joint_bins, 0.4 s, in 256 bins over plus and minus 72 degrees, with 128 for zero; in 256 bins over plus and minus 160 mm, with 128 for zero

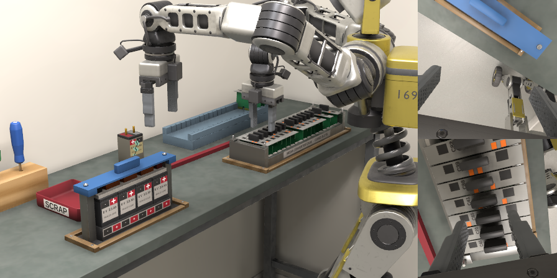R joints 103 34 -107 124 -86 80 16, 333 -109 102, 0 -6 -100, -95 32 -2, 50. L joints -26 124 30 94 120 -88 20, 419 381 265, 0 0 -100, 0 -100 0, 110. Torso joints 421. Base. Camera -183 1695 687, 33 -89 -32, -94 -35 -1

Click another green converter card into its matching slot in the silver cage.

138 151 129 125 137 136 102 115 128 128 128 128 128 128 128 255 128 128 128 128
